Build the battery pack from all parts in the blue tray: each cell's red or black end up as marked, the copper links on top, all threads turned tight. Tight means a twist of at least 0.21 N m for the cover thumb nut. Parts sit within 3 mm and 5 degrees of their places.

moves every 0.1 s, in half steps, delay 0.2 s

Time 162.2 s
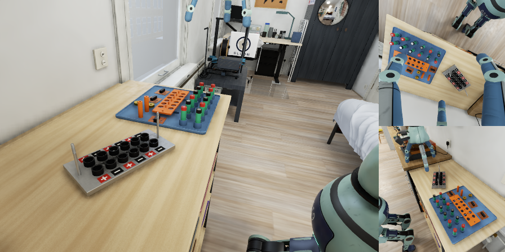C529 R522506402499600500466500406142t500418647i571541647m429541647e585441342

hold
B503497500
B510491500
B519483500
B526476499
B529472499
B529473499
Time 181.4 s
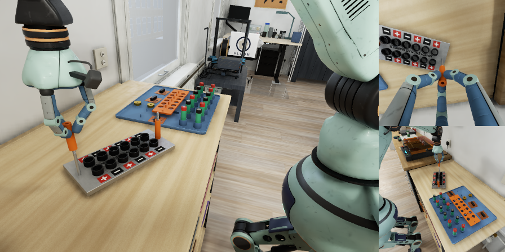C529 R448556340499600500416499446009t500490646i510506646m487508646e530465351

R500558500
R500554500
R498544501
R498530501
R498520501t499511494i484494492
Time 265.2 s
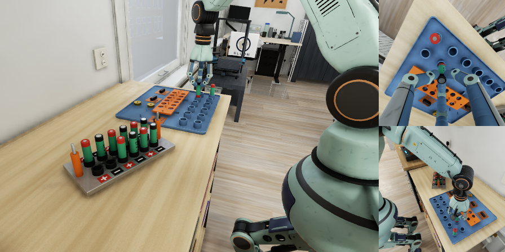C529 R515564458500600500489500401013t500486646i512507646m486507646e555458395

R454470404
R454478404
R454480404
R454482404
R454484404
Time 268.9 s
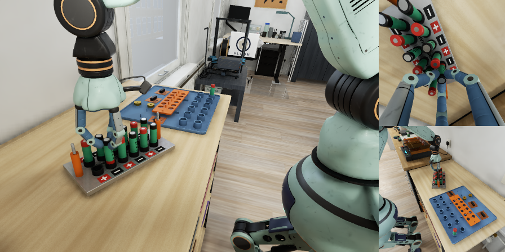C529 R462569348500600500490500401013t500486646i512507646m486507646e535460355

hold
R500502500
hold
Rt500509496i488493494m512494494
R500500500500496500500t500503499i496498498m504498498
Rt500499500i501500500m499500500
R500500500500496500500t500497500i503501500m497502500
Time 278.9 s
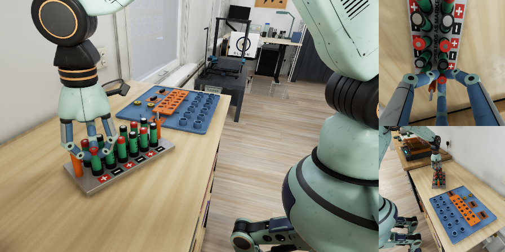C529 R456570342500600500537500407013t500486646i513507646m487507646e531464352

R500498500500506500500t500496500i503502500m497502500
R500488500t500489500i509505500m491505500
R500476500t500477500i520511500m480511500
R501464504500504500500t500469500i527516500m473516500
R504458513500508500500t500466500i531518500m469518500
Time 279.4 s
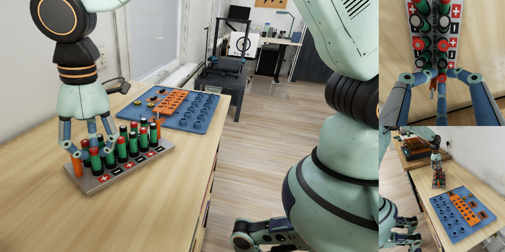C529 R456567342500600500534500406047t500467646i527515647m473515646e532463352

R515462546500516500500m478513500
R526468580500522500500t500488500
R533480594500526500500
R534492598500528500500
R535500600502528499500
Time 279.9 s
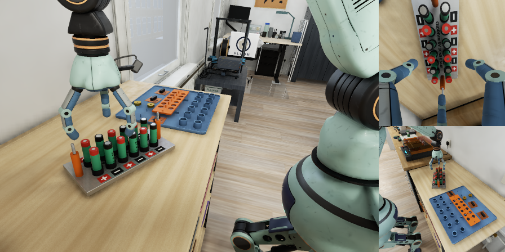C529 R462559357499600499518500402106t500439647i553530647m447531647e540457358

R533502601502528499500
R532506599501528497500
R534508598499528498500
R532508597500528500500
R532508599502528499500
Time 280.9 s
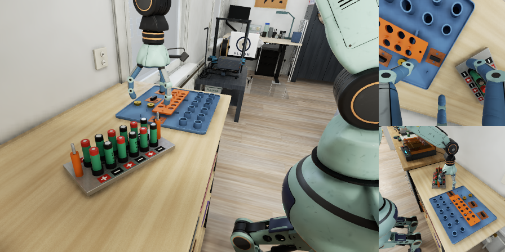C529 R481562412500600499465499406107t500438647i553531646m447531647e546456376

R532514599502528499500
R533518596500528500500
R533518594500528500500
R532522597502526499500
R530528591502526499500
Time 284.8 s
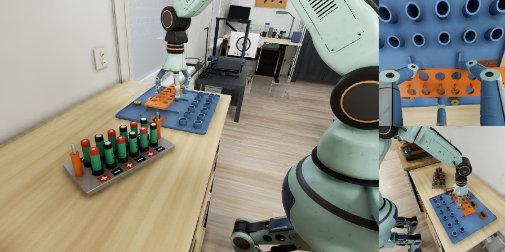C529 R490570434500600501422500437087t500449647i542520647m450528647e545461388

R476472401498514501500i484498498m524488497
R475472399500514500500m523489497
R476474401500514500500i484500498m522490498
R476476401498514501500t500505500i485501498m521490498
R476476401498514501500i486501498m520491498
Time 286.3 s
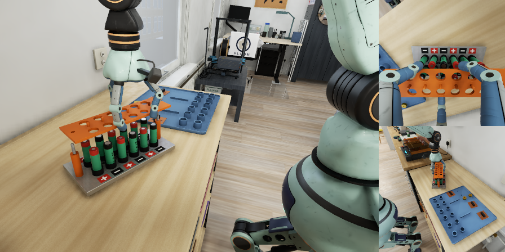C529 R472559361500600501405501469087t500450647i541521647m450528647e546452359

hold
Rm521492498
Rt499503500
Rt499503500i486501498
Rt499503500
Rt499503500
Rt499503500i485501498
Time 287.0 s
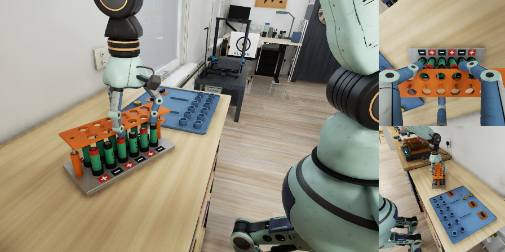C529 R472561361500600500405500469087t500450646i542522646m450529647e546453359

Rt499504500m521491498
R498500501t499504500m522491498
R497502499499502503500t499504500
R497504499t499503500
R497504499t499503500
R499508498t499503500m522492498
R500512500t499504500
R500510500t499504500i484501498m523491498
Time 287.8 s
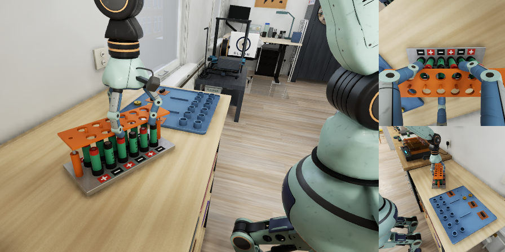C529 R471562361499600499405499470087t500450647i542522646m450529647e545453359

Rt499504500
Rt499503500
Rt499503500m522491498
Rt499503500
R500504500t499504500m523491498
R500508500t499504500
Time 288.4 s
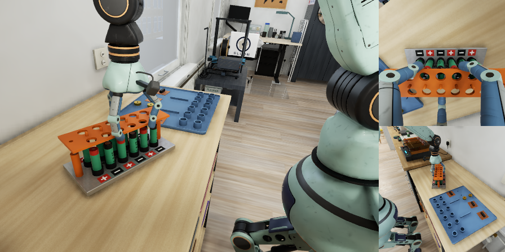C529 R471563361499600499405499470087t500450647i542522646m450529647e545453359

R501512502t499504500i483501498
R501516502t499504500
R500516500t499503500
R498512501t499503499i484501498
R498508501t499503499
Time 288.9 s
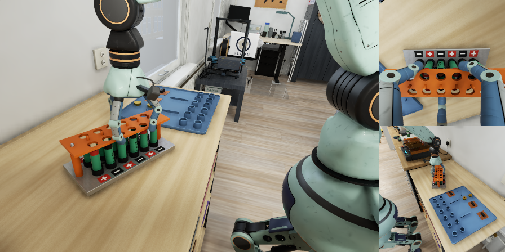C529 R471567361499600499405499470087t500450647i542522647m450529647e543454359

R500506500t499504500m524491498
R500506500t499504500m523491498
R500508500t499503500
Rt499503500m522492498
Rt499503500
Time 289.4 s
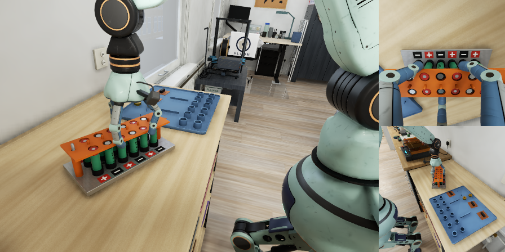C529 R471569361499600499405499470087t500450647i542522647m450529647e542455359

Rt499503500i485501498
Rt499502500
Rt499502500
Rt499501500i493500500m511496500
Rt500501500i499500500m500500501
R498500501t500498500i502501500m498501500
R498498501t500496500i503502500m497502500
Rt500488500i512509500m492505500
R500498500t500484499i516512499m490506499
R500496500t500489499i512510499m496502499
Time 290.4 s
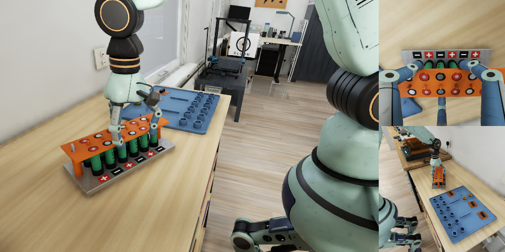C529 R471569361499600499405499470105t500441647i550527647m443533647e542455359

Rt500496500i504504500m502499500
R500492500t500501500i499500500
R500482500
R500476500t500501500m501499500
R500472500
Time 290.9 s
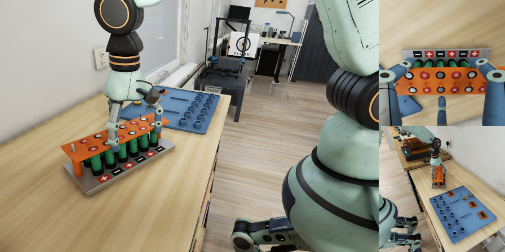C529 R471566361499600499405499470115t500435646i557533646m443533647e543454359

R500476500
R500484500
hold
R500498500
hold
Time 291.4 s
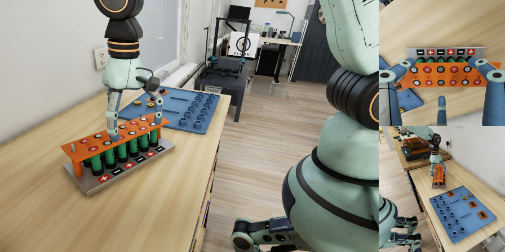C529 R471561361499600499405499470114t500435646i556532646m444533647e546453359

hold
R500484513500492500500t500511500i489494500m510494500
R500470532500484500500
R500480565500476500500t500509500i489494500m510494500
R499498595500470500500t500505500i489494500m510494500
R495512609502468499500t500504500i489494500m510494500
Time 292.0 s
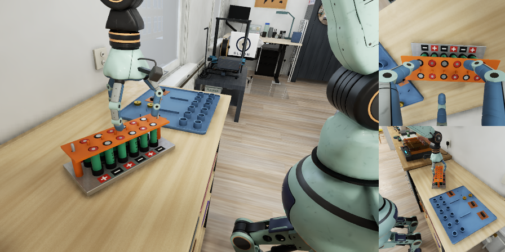C529 R471557368499600499409499459092t500445647i546527646m453527647e547452361

R495518609502468499500t500505500i490494500m510494500
R497518606502468499500t500507500i490494500m510494500
R499518608502468499500t500511500i490494500m511494500
R500520609500466500500t500512500i490494500m511494500
R497522608500466500500t500512500i496498500m505497500
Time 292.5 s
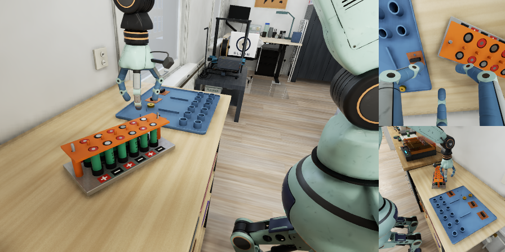C529 R471561398500600499425499434062t500455647i531518647m468518647e543457372

R497522608503466501500t500512500i496498500m505497500
R497524606503468501500t500503499i495497498m506497498
R498530604502468499500t500513495i480488491m520488491
R498536597502468499500t500505499i495497498m505497498
R498544572503474501500t500514496i488493494m513493494
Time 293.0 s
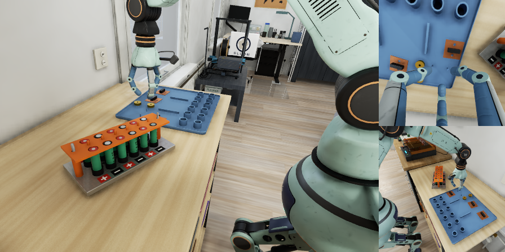C529 R470568428500600499450499414032t500471645i519511644m482511644e536467386

R500546544503482501500t500497502i506504504m494504504
R500532519t500496503i510506505m490506505
R499518504500496500500
hold
R499502498
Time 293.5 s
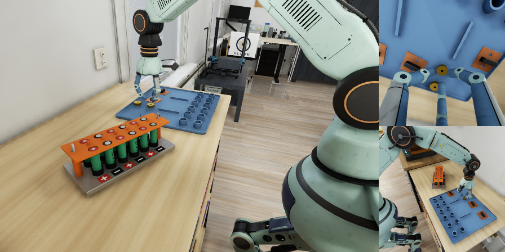C529 R470577439500600500463500407034t500474646i521512646m479512646e533475393

Rm499500500
hold
R500500500
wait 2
R499512498
R499524498500502500500
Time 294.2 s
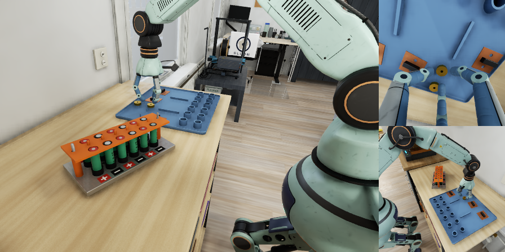C529 R470578439500600500463500407038t500473647i523514647m477513647e533475393

R499528498
R499526498
R499516498
R500506500
R500502500
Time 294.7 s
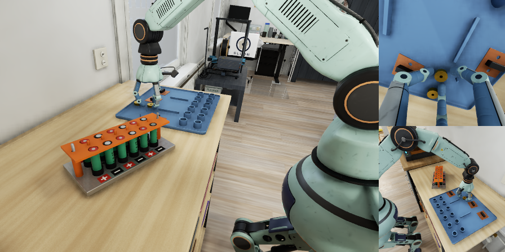C529 R470584438500600500462500407038t500473647i523514647m477513647e531478394

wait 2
Rt500506500i495497500m505497500
hold
Rt500506500i495497500m505497500
Rt500506500i495497500m505497500
Rt500506500i495497500m505497500
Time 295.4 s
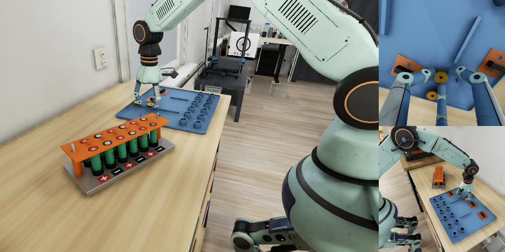C529 R470584438500600500462500407028t500478647i520511647m481511647e531478394

Rt500502499i498499499m503499499
Rt500505497i494496496m507496496
Rt500508496i490493494m511494494
R502496499t500509496i488493494m512493494
R501478497500498500500t500509496
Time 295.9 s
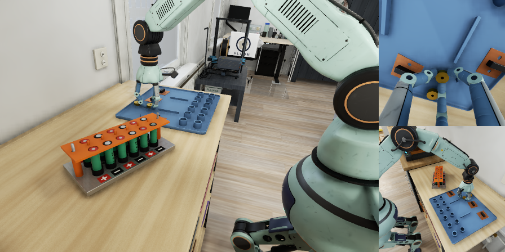C529 R470584438500600500462500407023t500481647i517510647m483510647e531478394

R503458489500496500500i489494495
R510442461500492500500
R519436431500486500500
R522440413500484500500
R524448406500484500500
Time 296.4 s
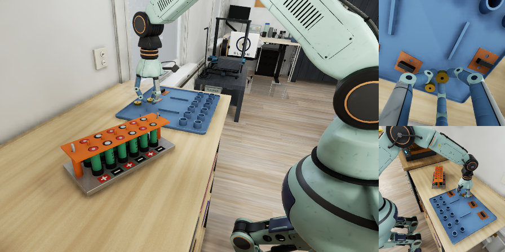C529 R472572430500600500468500405022t500482647i517510646m483509647e536468387

R526452405499484498500
R524456406499484498500
R525460402499484498500
R526462399498484501500
R526466399498484501500
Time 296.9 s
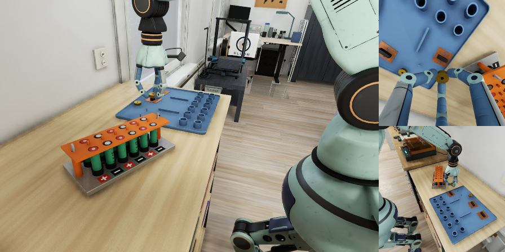C529 R478561407500600501482501402022t500482647i517510646m483509647e548454372

R525476403499484498500
R520500426499488498500
R512522454497492499500
R503524478
R500516494
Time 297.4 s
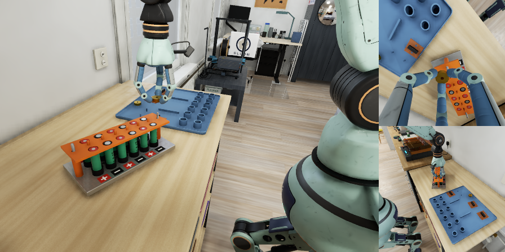C529 R484556383500600501495501400022t500482647i517510646m483509647e556448364

hold
hold
R500500500500498500500
hold
hold
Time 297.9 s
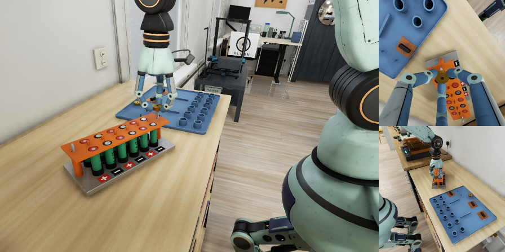C529 R485559381500600500496500400022t500482647i517510646m483509647e555448364

hold
R499500504
R500502506
R502504506i490493495m512495494
R501504502
R500508500
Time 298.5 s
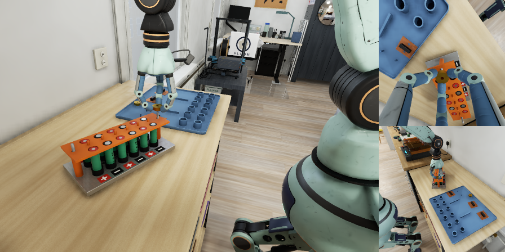C529 R485559382500600500497500400022t500482647i517510646m483509647e555448364

R500512500
R500514500
R500516500m510494495
R500514500
R500512500
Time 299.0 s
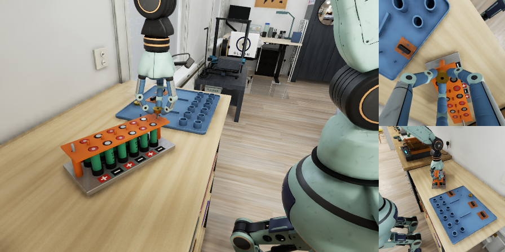C529 R485562382500600500497500400022t500482647i517510646m484510646e553449365

hold
hold
hold
R500500500500516500500t500512494i485491492m515491492
R500498500500536500500i484491492m516490491
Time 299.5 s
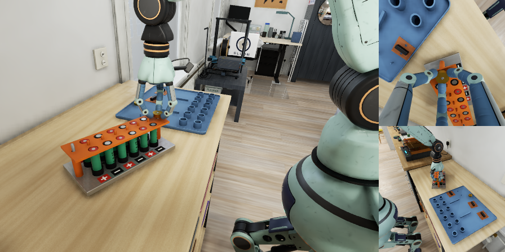C529 R485564382500600500497500400022t500482647i517510646m483510646e552450365

R502498499500566500500t500513494
R499498498501592502500i484491491
R499498498500602500500
R500498500500604500500
R500500500500606500500
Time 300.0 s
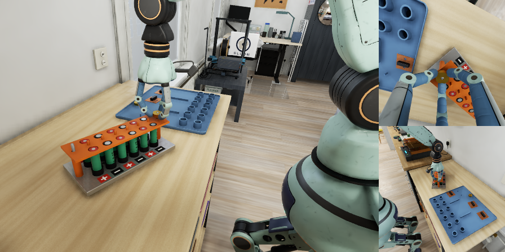C529 R485564382500600500443500418022t500482646i517509646m484510646e553450365

R500498500500604500500
R500498500500604500500
R500500500500606500500
R500498500500604500500
R498498501500606500500
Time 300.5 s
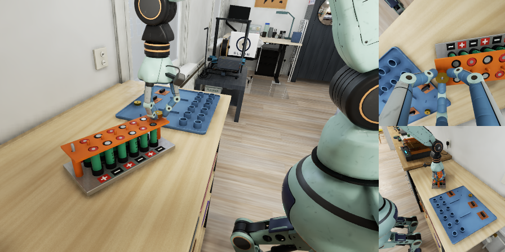C529 R485564382500600500400500503022t500482646i517509646m484509646e553450365

R498500501502606499500
R498498501502606499500
R498498501500606500500
R500500500501606502500
R500498500501606502500
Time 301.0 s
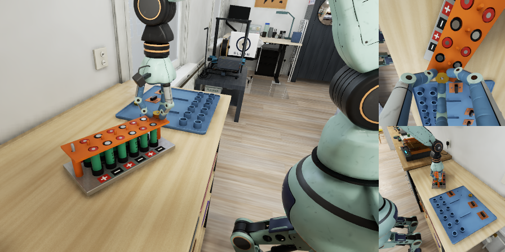C529 R485564382500600500448500585022t500482647i517509646m484509646e552450365

R498498501500606500500
R499500503500604500500
R501498502500604500500
R500498500502604499500i485492492m516490491
R500500500502606499500
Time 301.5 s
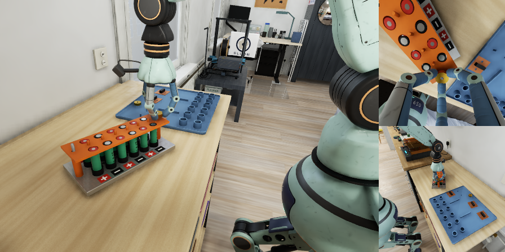C529 R485565382500600500543500590021t500482647i517509646m483509646e553450365

R501498502500606500500
R501498502500604500500
R500500500502582499500
R500498500502558499500
R500498500500532500500
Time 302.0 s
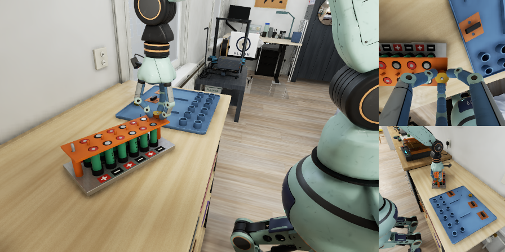C529 R485565382500600500599500515021t500482646i516510646m483509646e552450365

hold
hold
R501498502500496500500t500510496i489493495m512493494
R501498502500492500500t500503498i496498498m504498498
R500492500500480500500t500499500i501500500m499501500
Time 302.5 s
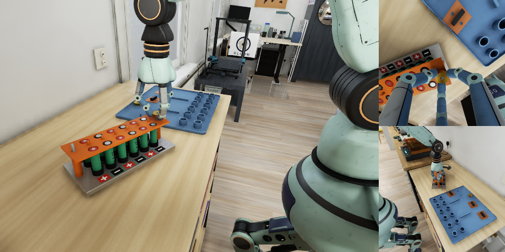C529 R485565382500600500600500495022t500482646i516510646m483509646e552450365

R500486500500464500500t500497500i503501500m498502500
R502488499500436500500t500495500i504502500m497503500
R502496499500412500500t500494500i505502500m496503500
R500500500500400500500t500496500i503502500m497502500
R500500500500396500500
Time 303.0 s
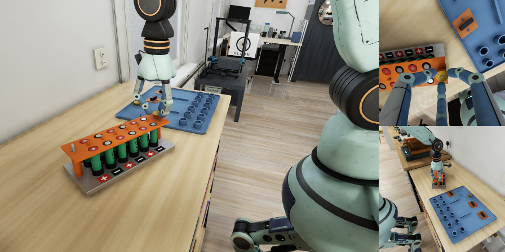C529 R485562382500600500594500533030t500477647i520512646m480511647e554449365

R500500500500398500500
R500500500500398500500
R500500500499398498500
R500500500499398498500
R500502500498396501500
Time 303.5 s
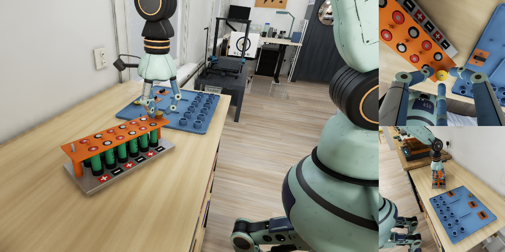C529 R485562382500600500526500597035t500474647i522513646m477513647e554449365

R500502500498398501500
R500500500500398500500
R500500500500402500500
R500500500500418500500
R500500500500442500500
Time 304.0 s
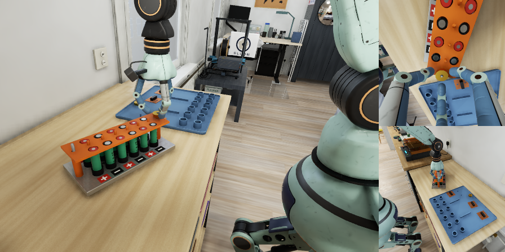C529 R485563382500600500435500576035t500474647i522513646m477513647e554449365

R500500500500468500500
hold
hold
R500500500500468500500
R500500500500432500500
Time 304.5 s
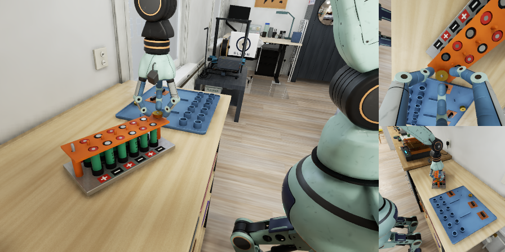C529 R485563382500600500412500547035t500474647i522513646m477513647e554449365

R500500500500410500500
R500500500500396500500
R500500500500392500500
R500500500500390500500
R500500500500390500500
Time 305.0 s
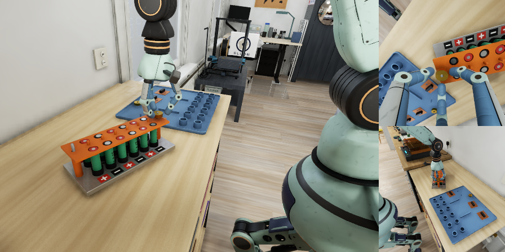C529 R485563382499600500403499475035t500474647i522513646m477513647e554449365

R500500500500392500500
R500500500500390500500
R500500500500392500500
R500500500500392500500
R500500500500390500500
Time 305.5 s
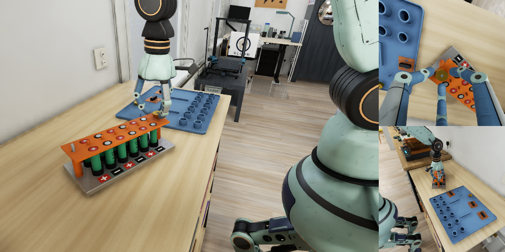C529 R485563382499600500473500404035t500474647i522513646m477513647e554449365

R500500500500390500500
R500500500500394500500
R500500500500414500500
R500500500500440500500
R500500500500468500500
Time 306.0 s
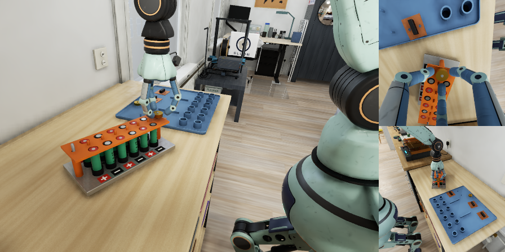C529 R485563382500600500566500425035t500474647i522513646m477513647e553449365

hold
hold
R500506500500502500500t500505500i497497500m505498500
R500510500500504500500
R500508500500506500500t500505500i496498500m505498500
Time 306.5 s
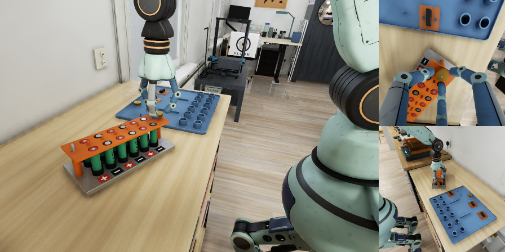C529 R485563382500600500580500440035t500474647i522513646m478513647e553449365

R500504500500506500500t500505500i496498500m504497500
R500500500500506500500i496498500
R500500500500510500500t500503498i496498498m505497497
R500500500500522500500t500508496i491495495m510494494
R500500500500540500500t500510495i487493493m513492493
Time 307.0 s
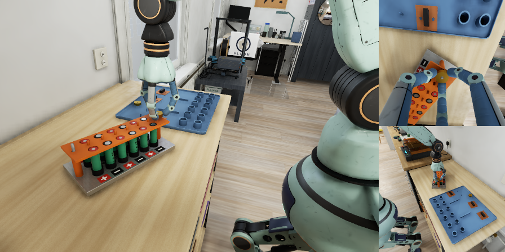C529 R485564382500600500577500436025t500480647i518510647m482511647e553450365

R500500500500568500500t500511495m513492493
R500500500502594499500t500508496i490495495m510493495
R500500500502606499500t500509496i489495494m511493494
R500500500500608500500t500510496i488494494m513492494
R500500500500608500500t500511495i486493493m514491492
